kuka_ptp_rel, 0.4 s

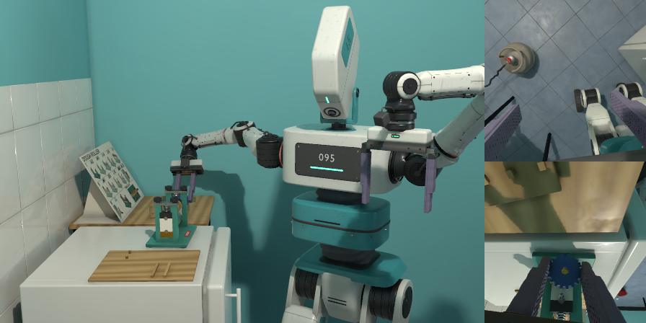R joints 84 136 -107 48 -37 98 65, -34 -685 90, 58 31 -76, -40 91 6, 43. L joints -12 137 35 111 -42 87 -141, 353 263 298, 0 0 -100, 0 -100 0, 128. Torso joints 354. Base. Camera 1494 613 607, -82 -55 -18, -55 83 -1

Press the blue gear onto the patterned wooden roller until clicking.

R: PTP_REL {A1 7.17, A2 -1.50, A3 -1.36, A4 -3.01, A5 4.51, A6 6.28, A7 -3.18}
R: GRIP(33.4)
L: PTP_REL {A1 0.02, A2 0.04, A3 0.03, A4 0.03, A5 0.03, A6 -0.01, A7 0.05}
